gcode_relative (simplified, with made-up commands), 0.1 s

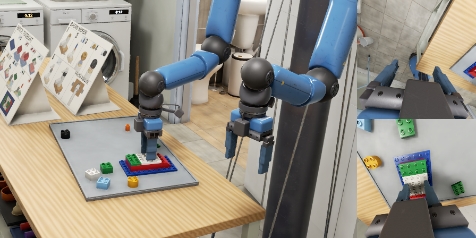R 457 -169 59, 0 0 -100, -40 -92 0, 40. L 497 229 205, 0 0 -100, 0 -100 0, 94. Base. Camera 1514 972 808, -67 -64 -38, -71 70 7

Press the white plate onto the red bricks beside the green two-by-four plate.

T1 G91 G1 X3.8 Y2.2 Z3.2 A0.0 B0.0 C0.0 S42.8
